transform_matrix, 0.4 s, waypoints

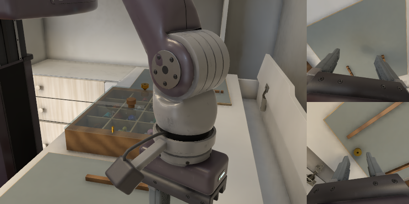R 496 -464 69, 1 0 -100, -93 38 -1, 45. L 338 360 114, 0 0 -100, 48 88 0, 94. Base. Camera 519 -747 361, -19 91 -37, 98 22 2
right matrix: -0.377 -0.926 0.006 0.496 -0.926 0.377 -0.001 -0.464 -0.001 -0.006 -1.000 0.069; gripper: 0.045
left matrix: -0.880 0.475 0.000 0.338 0.475 0.880 0.004 0.360 0.002 0.003 -1.000 0.114; gripper: 0.094
base: 0.000 0.000 0.000

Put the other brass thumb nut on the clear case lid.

right matrix: -0.336 -0.942 0.005 0.495 -0.942 0.336 -0.001 -0.464 -0.001 -0.005 -1.000 0.058
left matrix: -0.911 0.413 -0.002 0.337 0.413 0.911 0.004 0.353 0.003 0.003 -1.000 0.114; gripper: 0.054
